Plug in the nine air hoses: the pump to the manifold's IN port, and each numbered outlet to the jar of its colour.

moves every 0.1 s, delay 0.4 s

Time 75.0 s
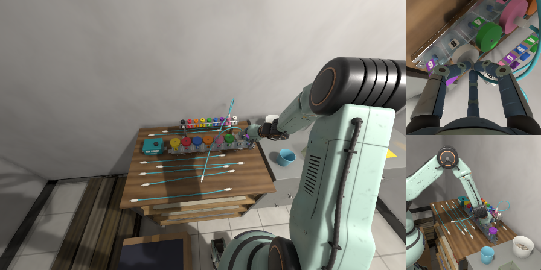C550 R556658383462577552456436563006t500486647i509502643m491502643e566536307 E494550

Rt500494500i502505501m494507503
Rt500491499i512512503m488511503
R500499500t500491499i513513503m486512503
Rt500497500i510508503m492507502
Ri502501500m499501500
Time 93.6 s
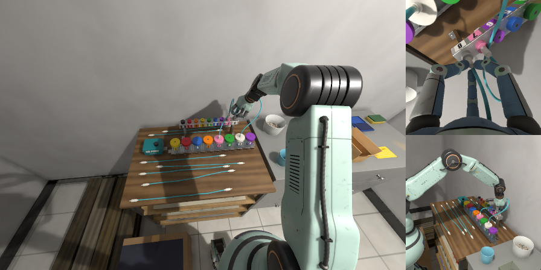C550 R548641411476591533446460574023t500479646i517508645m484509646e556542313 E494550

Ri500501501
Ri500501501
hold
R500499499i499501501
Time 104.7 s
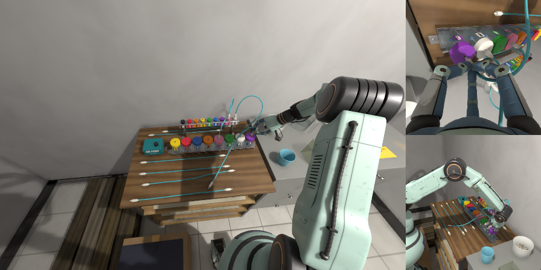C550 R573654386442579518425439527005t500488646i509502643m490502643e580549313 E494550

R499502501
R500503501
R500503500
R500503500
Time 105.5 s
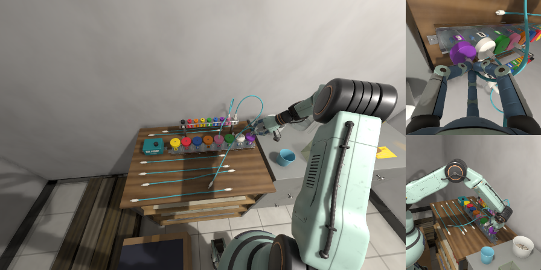C550 R572656386442579519425439527005t500488646i509503644m490503643e580551314 E494550

hold
hold
R500502500499500500500
R500503500
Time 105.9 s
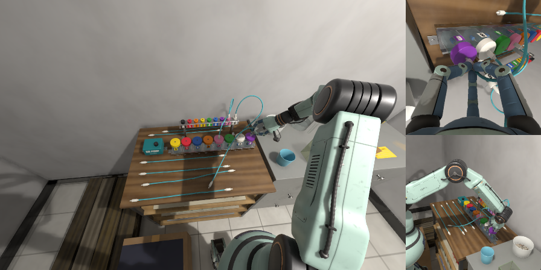C550 R573657386442579519425439527005t500489646i509504644m491503643e580551314 E494550

R500506500
R500509499
R501510499
R501511500t500495502
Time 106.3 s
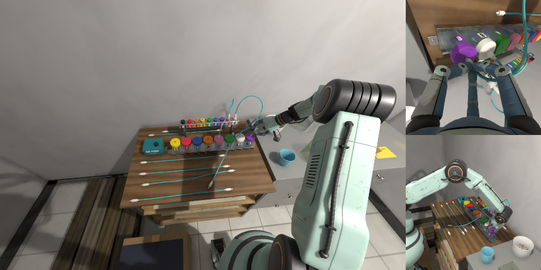C550 R573657386442579518425439527005t500489646i509504644m491504644e580551315 E494550

R501512500t500491503i486493492m517493489
R501513499i486493492m517493489
R501510500t500499500
R501510500t500503499
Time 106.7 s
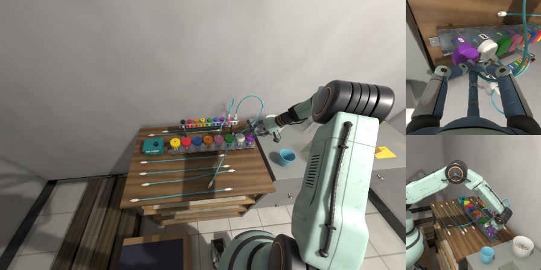C550 R573658387442579519425439527006t500489645i509506644m491506643e581552315 E494550

Rt500504499
R501509499
hold
R501508500
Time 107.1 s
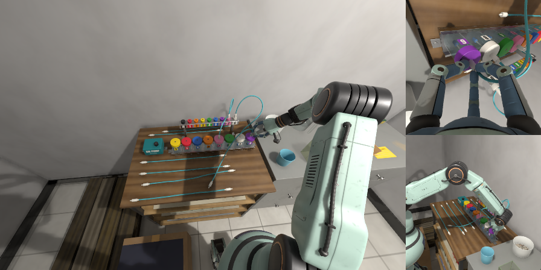C550 R574660386442579519426439527011t500485647i509508644m491508644e582553316 E494550

hold
R501506500
R499502500
R497498501
R497496501
R498495500500500499500i486495493m517495490
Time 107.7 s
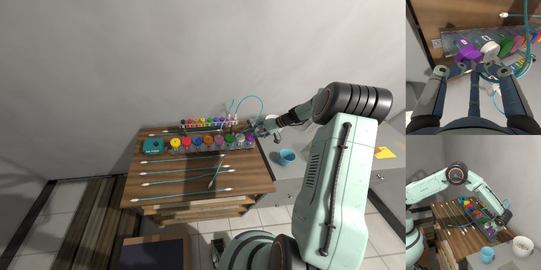C550 R574660386442579519426439527011t500486647i509509644m491509644e582553316 E494550

Ri486498493m517497490
Rm517499491
Rt500501499
hold
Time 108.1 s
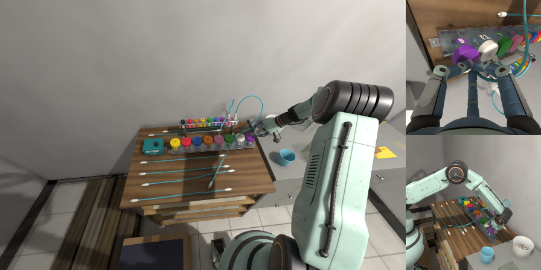C550 R573658386443580518425440527006t500486647i509502643m490502643e580552314 E494550

Rt500492500i511509504m490509504
Rt500490500i513511504m488511504
Rt500493500i513512503m487511504
Rt500498500i505504501m495504501
R500501500t500501500i500499500m500499500
hold
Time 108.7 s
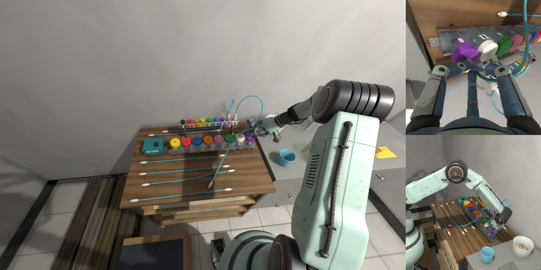C550 R573658386443580518425440527014t500482647i512506645m488506645e580551314 E494550

R501499500i498498500m502498500
R506495498
R512489496
R517482493499501500500
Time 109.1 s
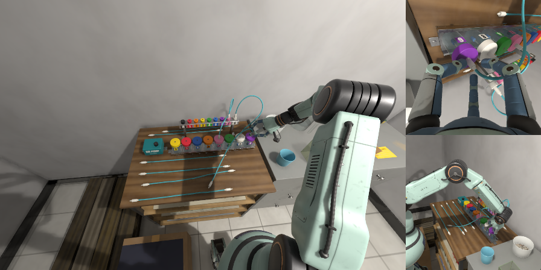C550 R573658386443580518425440527029t500478647i520512647m480512647e580551314 E494550

R518477489497503499500
R512474484492507498500
R500476479487511496500
R484485473482515495500
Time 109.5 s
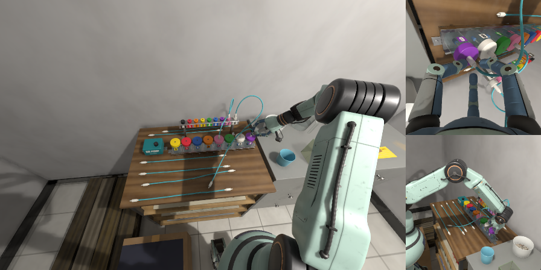C550 R577654385443580518425440527027t500479646i519511647m481511647e582549312 E494550

R471494469478518494500
R463502467476520494500
R460508466476520493500
R460511466476520493500
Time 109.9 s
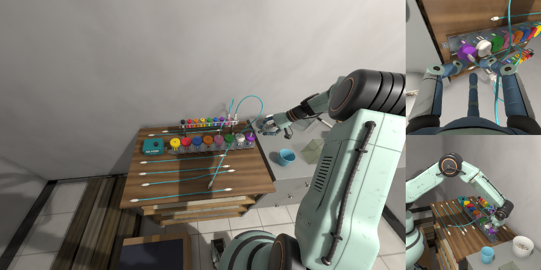C550 R578643375450585512429451550027t500479646i519511647m481511647e577538305 E494550

R460512466476521493500
R460513466477522493500
R460514468477522493500
R461514470477521493500
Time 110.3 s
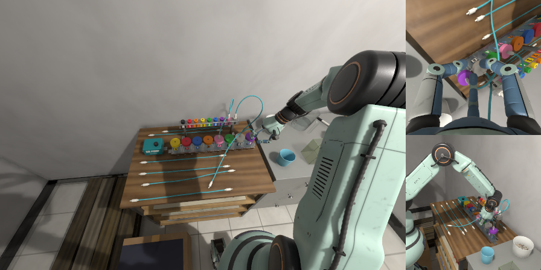C550 R564645361459591497443477579027t500479646i519511647m481511647e566531301 E494550

R461515472477522492500
R461515475477521491500
R459516480476520491500
R459517487475518490500
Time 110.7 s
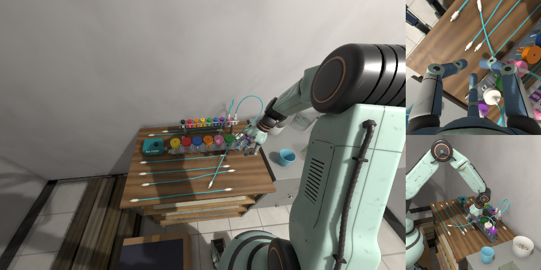C550 R544652344465590475476517596027t500479646i519511647m481511647e557531302 E494550

R462520493475515490500
R468525497478511490500
R474529498482508492500
R483526497488506495500
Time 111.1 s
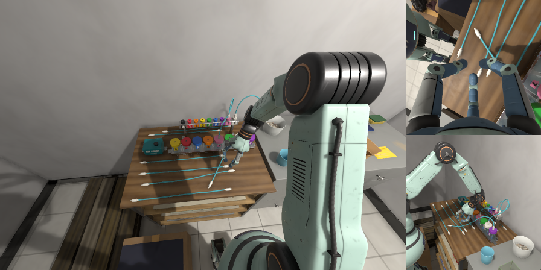C550 R528658335468584456506548588027t500479646i519511647m481511647e548539311 E494550

R490520497493504497500
R496509498
hold
hold
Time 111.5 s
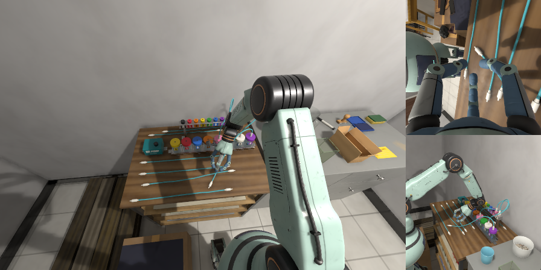C550 R515670332471571436527571565027t500479646i519511647m481511647e540555322 E494550

hold
R498507494500501500500t500501500i498499499m502499499
R496515488499503501500t500507497i490494495m510494495
R495520486498503501500t500501500i498499499m502499499
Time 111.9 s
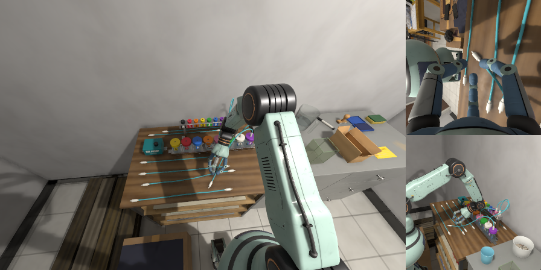C550 R513672332470570434529572563027t500479646i519511647m481511647e540558323 E494550

R496523485498503501500t500508497i489494495m511494495
R497521488t500497501i503502502m497502502
R497517493500501500500t500506498i493496497m507496497
R498512496t500496502i506503503m494504503
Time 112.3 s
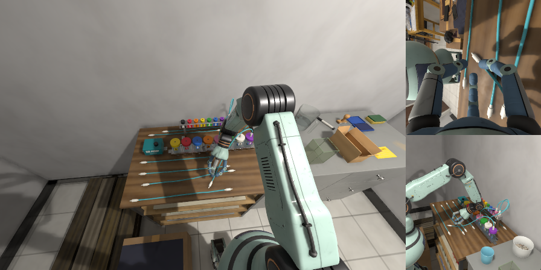C550 R512677329468569435530573562017t500482645i513508644m487508644e539561324 E494550

R499508498
Rt500496502i507504503m493504503
Ri506505503m494504503
Ri507506503m493505503
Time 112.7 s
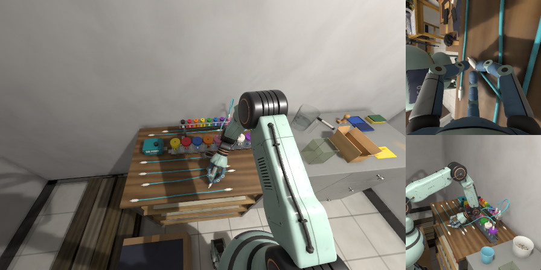C550 R511685324466567434531574560010t500485644i510506644m490506644e538566326 E494550

Ri507507504m492506504
Rt500504500i492497499m509497499
R500502500i478489486m522489486
Ri479490486m522490486
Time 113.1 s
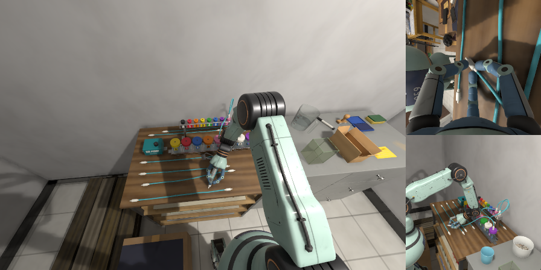C550 R511686324466568434531574560015t500481647i513506644m487506644e538566327 E494550

Ri483494489m517495489
Ri484499491m516499491
Rt500503499
Rt500504498
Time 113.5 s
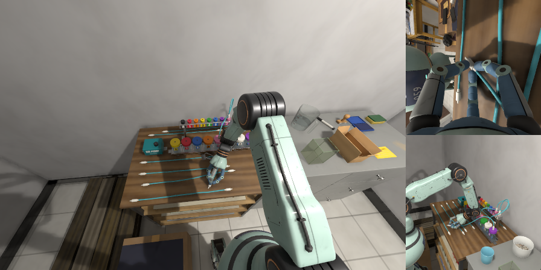C550 R511687324466568434531574560007t500484647i509500643m491500643e538566327 E494550

hold
hold
hold
R501492502501501500500
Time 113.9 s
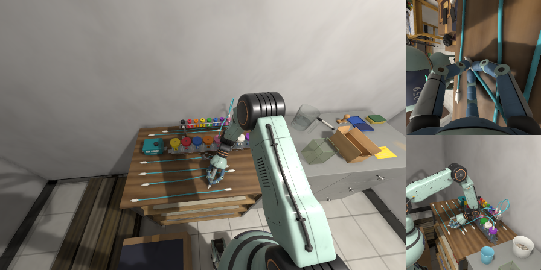C550 R511687324466568434531574560007t500484647i509501643m491501643e538566327 E494550

R501483504502501499500
R501472509504502496500
R500463516506503493500
R499458524510505489500
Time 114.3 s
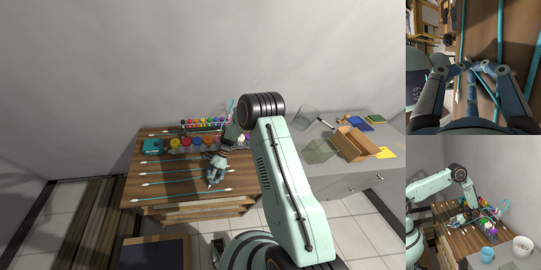C550 R511685324466568435532573560006t500485646i509501643m491501643e539565326 E494550

R497458531512506487500
R495458537513507486500
R494461539514507485500
R494462542514507485500
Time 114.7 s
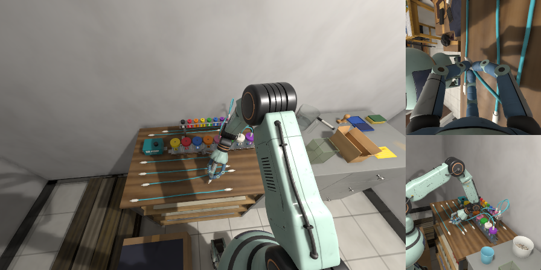C550 R511673330469575442539566564006t500485646i509501643m491501643e538550318 E494550

R493464543514507485500
R493466544514506485500
R494467545514506486500
R494468545515507485500
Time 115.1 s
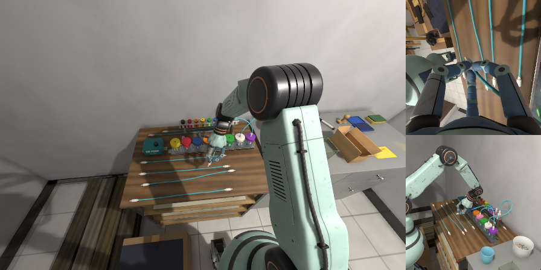C550 R509653350485592465561537570006t500485646i509501643m491501643e535538308 E494550

R494469545515507485500
R495471547515507485500
R496472548516508483500
R497475548517508482500
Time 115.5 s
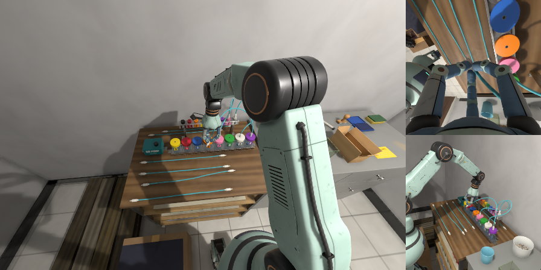C550 R507638370504599486573507568006t500485646i509501643m491501643e530537305 E494550

R500479547518508482500
R506487543518508482500
R511497536517508482500
R518510524513506486500
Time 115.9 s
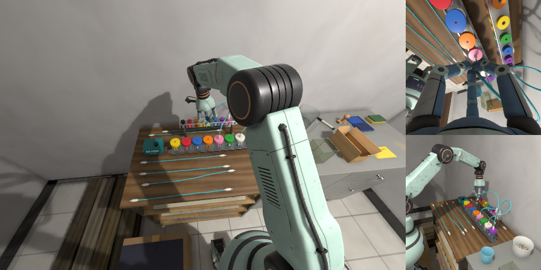C550 R505625392528596508578473557006t500485646i509501643m491501643e523544310 E494550

R522519512509503491500
R523523504505501495500
R521523500
R519521499
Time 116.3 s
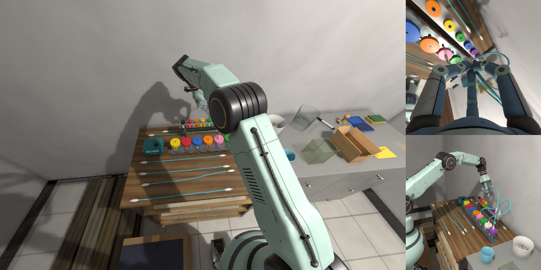C550 R509622407549584523574445539006t500485646i509501643m491501643e517556315 E494550

R517518498
R512513498
R508509499
R504504500500501500500
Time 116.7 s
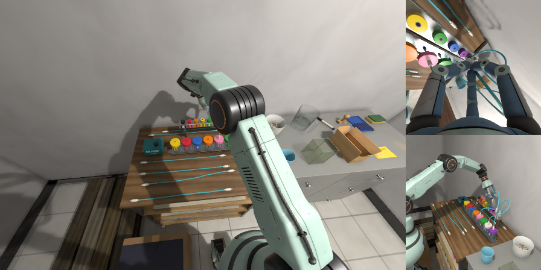C550 R520632409555579528571439534006t500485646i509501643m491501643e520555316 E494550

R501501500
hold
hold
R502502500
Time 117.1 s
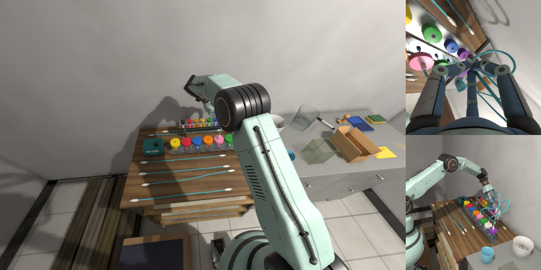C550 R524636408555579527571439534006t500485646i509501643m491501643e521555317 E494550

R503504500499500501500
R504505500499500502500
R504505500499500502500
R504504500
R503503500
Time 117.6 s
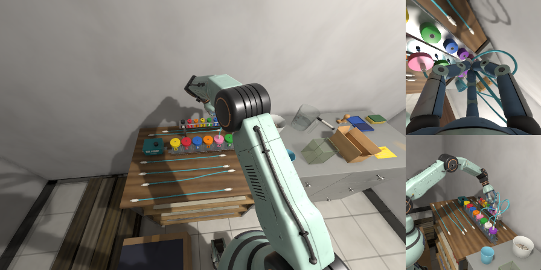C550 R525637408555579527572439534006t500485646i509501643m491501643e522555317 E494550

R502502500
R502502499
R502502499
R502502500
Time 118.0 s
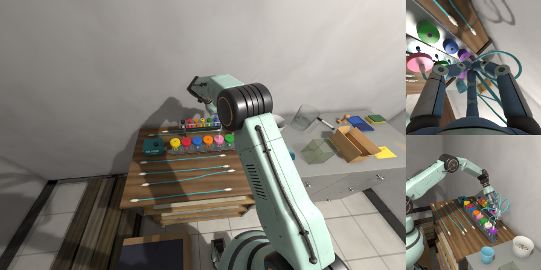C550 R526639408553581526573441535006t500485646i509501643m491501643e523555317 E494550

R501502500
R500503500
R500504500
R500505500
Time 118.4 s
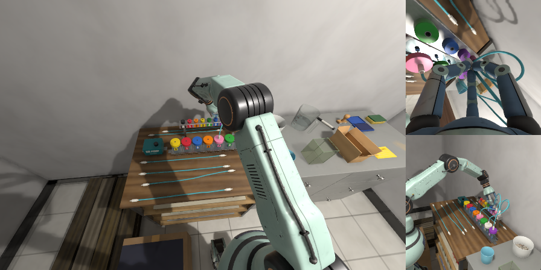C550 R527640408553581526573441535006t500485646i509501643m491501643e523555317 E494550

R500505500
hold
hold
R499507500
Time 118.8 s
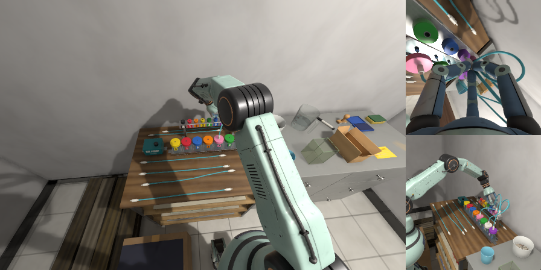C550 R527640408553580526573441535006t500486646i509502643m491502643e523555318 E494550

R499511500
R499513500t500498502
R499514500t500496503
R499516500t500496502
R499516500t500499500
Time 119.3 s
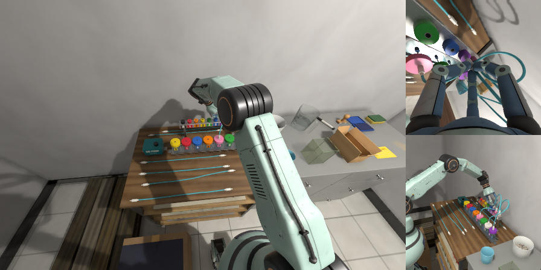C550 R527641408553580526573441535006t500486646i509503643m491503643e523556318 E494550

R499513500499500501500t500501499
hold
R499512500
R499512500
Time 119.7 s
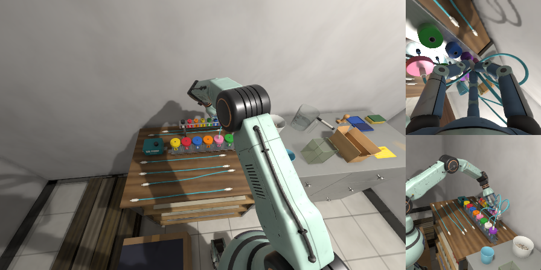C550 R526643408554580527572440534010t500483648i509506643m491506643e522557319 E494550

R499512500
R499512500
R499511500
R499510500
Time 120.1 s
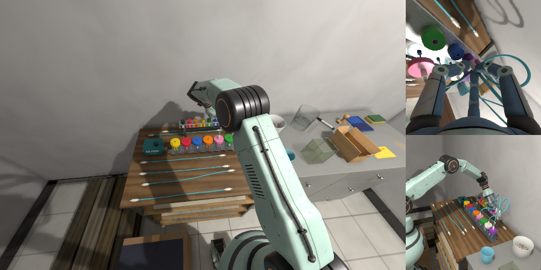C550 R525644408553580527573440534011t500484647i509508643m491508643e522557319 E494550

R501505501
R502501501
R503498501
R502496501i484493491m516493491
Ri484496491m516496491
Ri484498492m516498492
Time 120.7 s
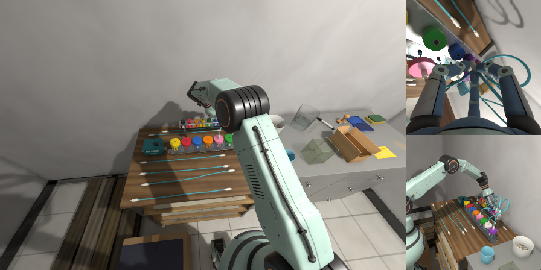C550 R526643408553580526573440535010t500484647i509507643m491507643e522557318 E494550

hold
hold
Rt500495500i511510504m489510504
R500499500i513511504m487511504
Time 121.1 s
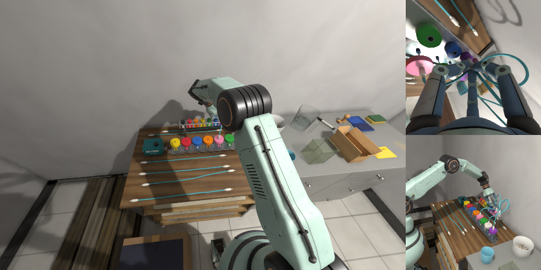C550 R526642408553581526573441535007t500484647i509503643m491503643e523556318 E494550

Ri514512504m487512504
Ri506504501m495504501
Ri500499500m501499500
Ri497497499
hold
Rm501499500
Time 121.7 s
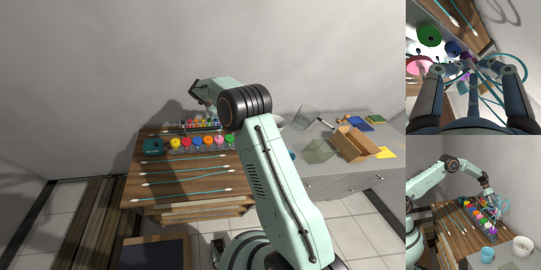C550 R526642408553581526573441535032t500479647i522514647m479514647e523556318 E494550

R498498499
R495494498
R492488496500500501500
R488482494499499502500
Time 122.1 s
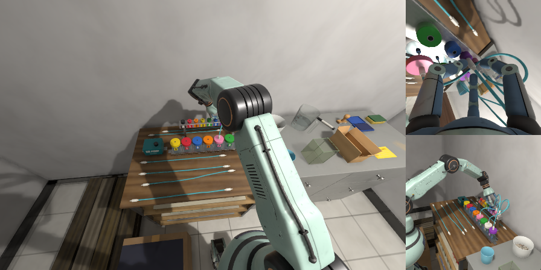C550 R526642408553581526573441535028t500479647i519511646m481511647e523556318 E494550

R484477494499498505500
R481473493498498510500
R480467492497497516500
R480462492496495521500
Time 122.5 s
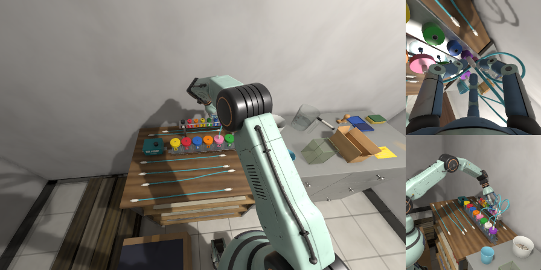C550 R523637406551582526574442536027t500479647i519511646m481511647e522553316 E494550

R483458490495494524500
R488454487493493524500
R492457484491488519500
R495467480490483510500
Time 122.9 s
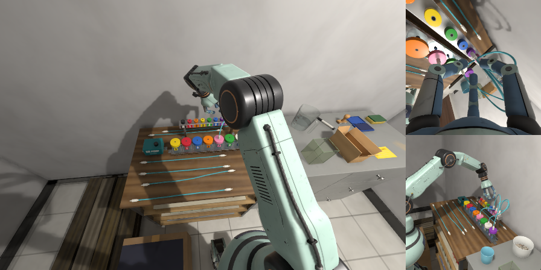C550 R514623403531592525582461542027t500479647i519511646m481511647e526543309 E494550

R496481476488478502500
R497495471487473497500
R498507468486470494500
R499515464486470493500
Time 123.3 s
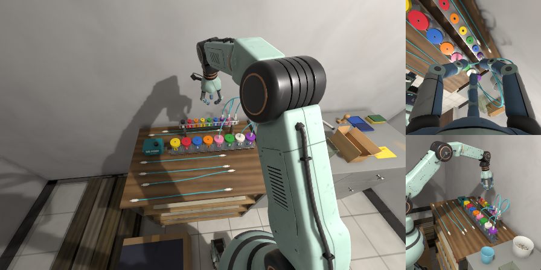C550 R509607397504598517582487556027t500479647i519511646m481511647e533534304 E494550

R499521462486470493500
R499524460486469493500
R500526460486470493500
R500529459487470492500
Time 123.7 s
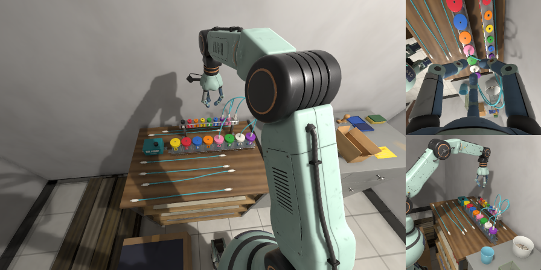C550 R508606383506600499552498586027t500479647i519511646m481511647e532532301 E494550

R500531459487470492500
R501531459486470493500
R502532459486470493500
R502534458487469492500
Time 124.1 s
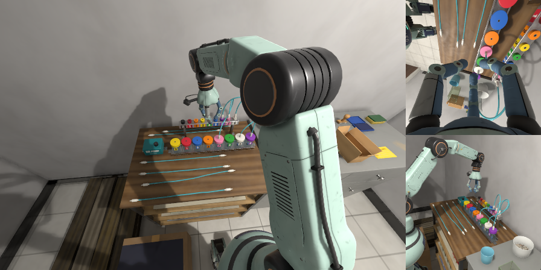C550 R508617365521597485508513599027t500479647i519511646m481511647e528530297 E494550

R502535459487470492500
R502537459487470493500
R503537461487470493500
R505537462487470493500
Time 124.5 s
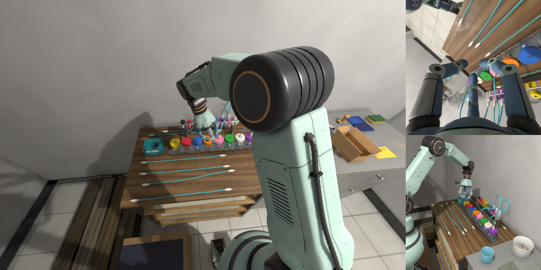C550 R509631346540590481466534587027t500479647i519511646m481511647e522530294 E494550

R506538464487470493500
R507538467487470493500
R508537471487472493500
R511536477488474494500
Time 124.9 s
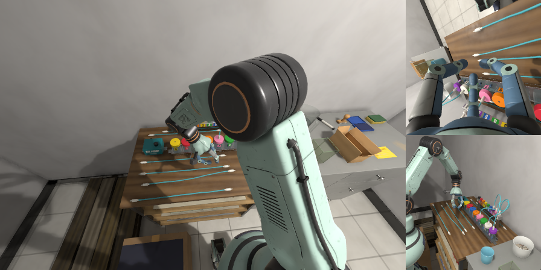C550 R512649327560579489434557549027t500479647i519511646m481511647e513533293 E494550

R512532484491479496500
R511525491494486497500
R508516497497493499500
R504507499499498500500
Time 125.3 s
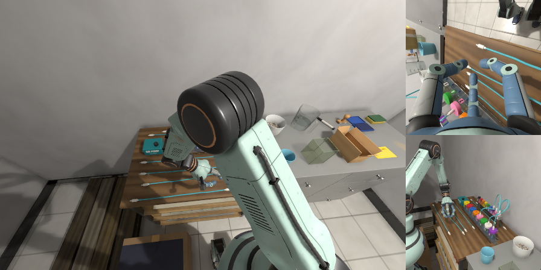C550 R515663315569572501428569511027t500479647i519511646m481511647e502541293 E494550

hold
hold
hold
R506506501500500500500t500504498i497498499m504497498
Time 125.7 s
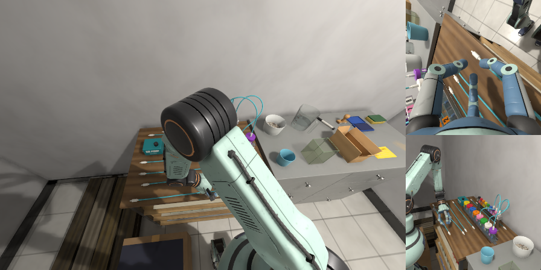C550 R520673312571570508431572492027t500479647i519511646m481511647e497546294 E494550

R513513502500499500500t500510496i489494495m512493494
R517519503t500504499i496498499m505497498
R517522502t500509496i489494494m511493494
R513520501500499500500t500495502i504502503m495503503
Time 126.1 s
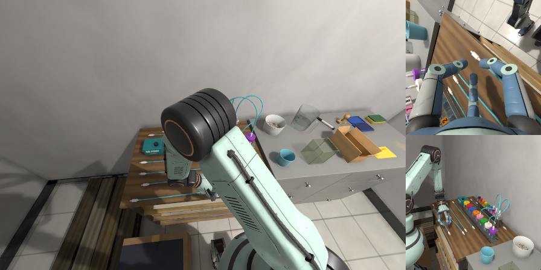C550 R522675312571570508431572492023t500481646i517510646m483510646e498547295 E494550

R507516501
R504512501i507504504
R502507500m496502502
R501503500
